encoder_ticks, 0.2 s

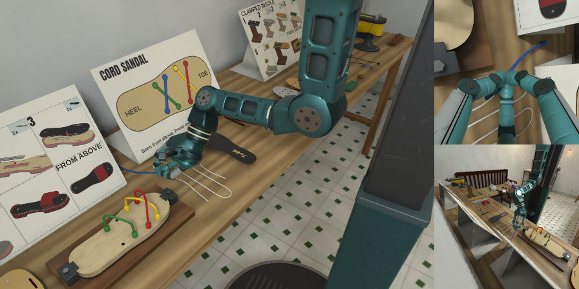R joints 5 -10 92 39 -81 19, 410 78 59, 64 20 -74, 61 -72 33, 0, tips 0 -7 154, 5 3 153, -7 4 154. Torso joints 833. Base. Camera -73 564 669, 42 -67 -62, -85 -52 -1
2103,1929,3099,2491,1124,2267,0,0,-7,154,5,3,153,-7,4,154,833,0,0,2048

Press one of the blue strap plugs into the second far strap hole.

2130,1904,3088,2486,1111,2186,5,0,9,146,-10,-6,142,10,-6,142,833,0,0,2048
